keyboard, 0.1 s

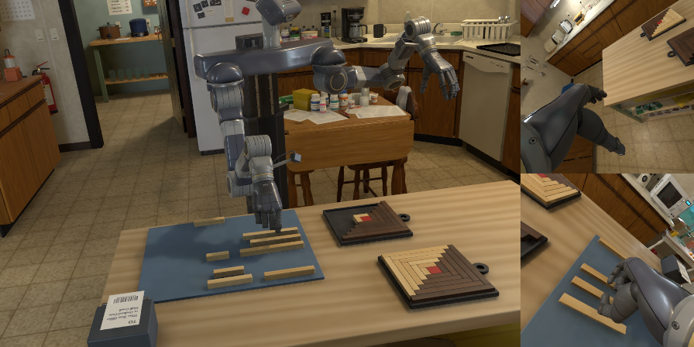R -7 645 1154, 3 100 1, 12 0 -99, 11, tips 17 29 107, 17 65 108, 6 44 74, -10 40 66, -21 39 59. L 567 412 1611, 0 100 0, -42 0 91, 96, tips 15 12 123, 21 -106 124, 4 -106 125, -13 -107 122, -28 -104 102. Base. Camera 696, -3 38 92, 100 8 0

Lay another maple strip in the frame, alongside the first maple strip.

R> a23 f1 s9
